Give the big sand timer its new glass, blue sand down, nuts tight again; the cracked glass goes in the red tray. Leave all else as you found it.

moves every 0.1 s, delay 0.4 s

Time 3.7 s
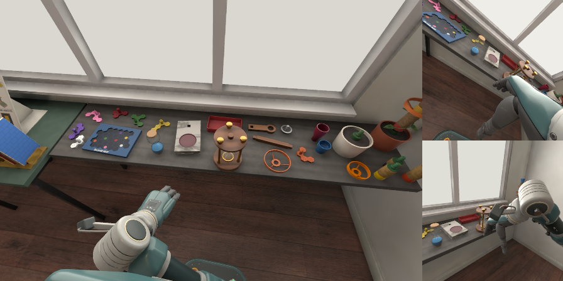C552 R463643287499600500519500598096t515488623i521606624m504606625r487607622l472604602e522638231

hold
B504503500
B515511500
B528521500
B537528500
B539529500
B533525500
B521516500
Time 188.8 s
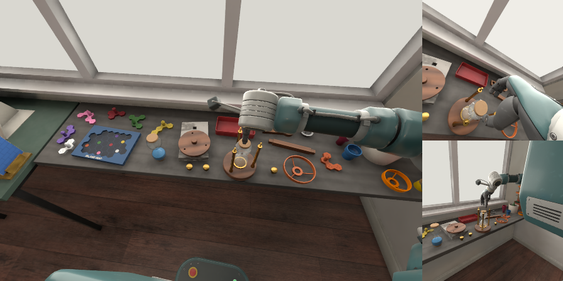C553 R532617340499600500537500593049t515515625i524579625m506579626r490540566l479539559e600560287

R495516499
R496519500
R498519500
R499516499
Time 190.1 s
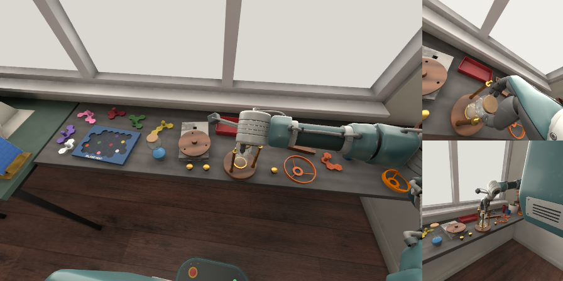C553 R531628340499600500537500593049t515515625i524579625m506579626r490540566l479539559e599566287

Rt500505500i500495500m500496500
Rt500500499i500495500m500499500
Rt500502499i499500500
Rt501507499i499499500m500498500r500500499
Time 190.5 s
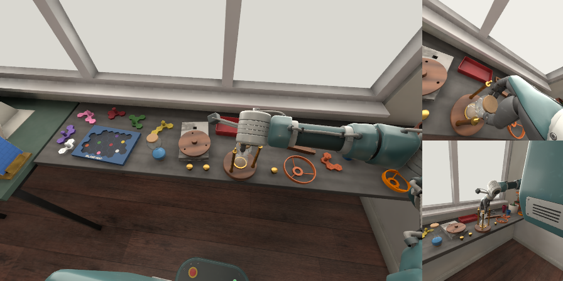C553 R531628340499600500537500593039t515519625i524573625m506573625r490540566l479539559e599566287

Rt501513498i499497499m500496499r500500497l500500498
Rt501513498i499495499m500494498l501500497
R499498499i499494499m500493498r500500497
R498492499r500500497l501501497e500493501
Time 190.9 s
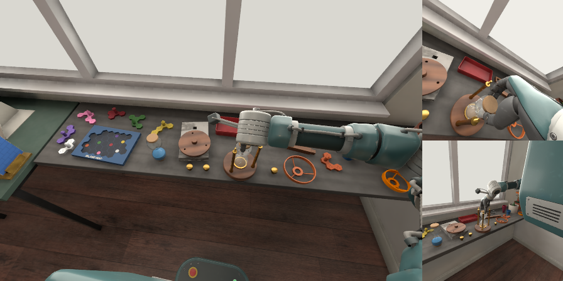C553 R531628340499600500537500593037t515520624i524572625m506572625r490540566l479539559e599566287

R498484499r500500497
R498472499i500494499r500500497l500500498
R499460499r500500497l500500498
R499451499
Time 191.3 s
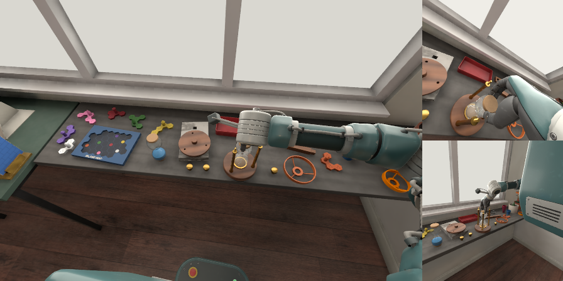C553 R531627340499600500537500593036t515521624i523572625m506572625r490540562l479539556e599565287

R499448498
R498447498r500501498l500501498e501470499
R498447499e499468499
R498448503e497474500
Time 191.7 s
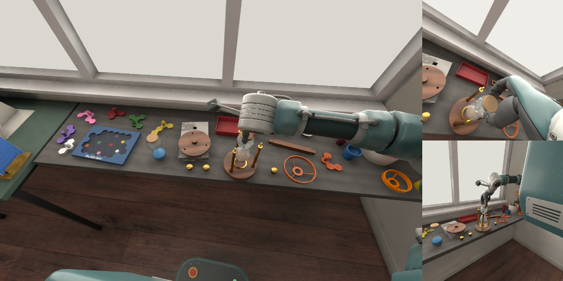C553 R531612340499600500537500593035t515521624i524571625m506572625r490540559l479540553e600558287

R498453508500499500500r499501499l500501499e495479501
R498467520e493486504
R499484532500498500500e490493507
R498503541r500502500
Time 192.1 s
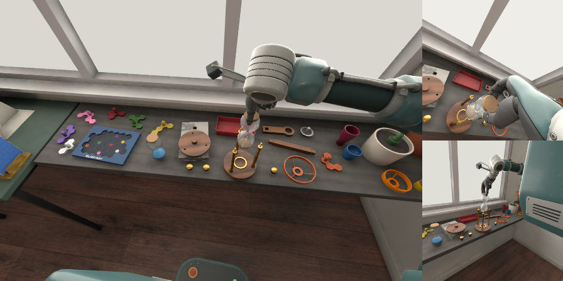C553 R531589341499600500537500593035t515521624i524571625m506572625r491541557l479541551e599546287

R498516545500498500500
R499523545501497500500
R499527544
R499529543501498500500e482515514
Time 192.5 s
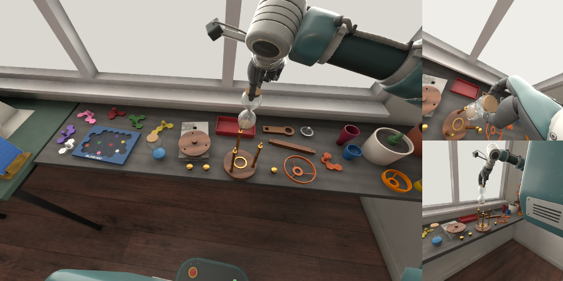C553 R531581354499600500535501594035t515521624i524571625m506572625r490542556l478542551e595542290

R498531542501497500500e480515514
R499536537e480518513
R499541532501498500500e483522511
R499543524
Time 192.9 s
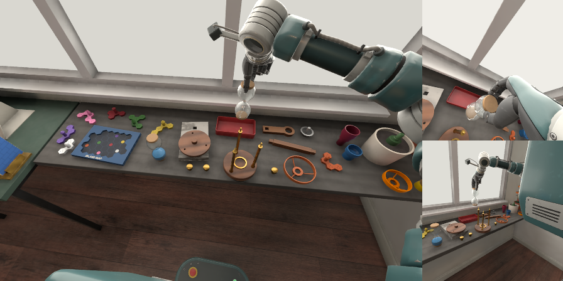C553 R531593373499600499532501595035t515521624i524571625m506572625r490543556l478542551e587548296

R499543516501498499500
R499537508
R499525503
R499512499
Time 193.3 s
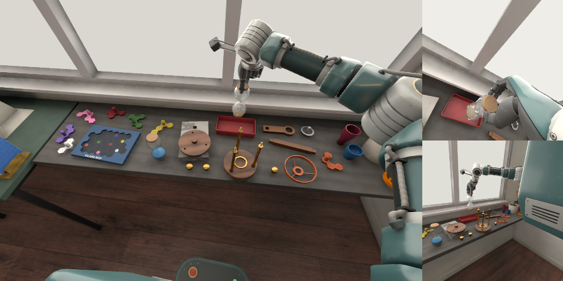C553 R531606386499600499529501596035t515521624i524571625m506572625r490543556l478542551e581554300

R499503499501500500500
hold
hold
R499509498
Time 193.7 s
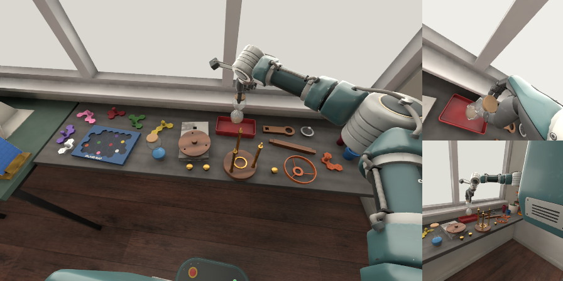C553 R531621390500600499527501596035t515521624i524571625m506572625r490543556l478542551e577563301

R499518497
R499522498e497509500
R499520498e497508500
R499516498e497508500
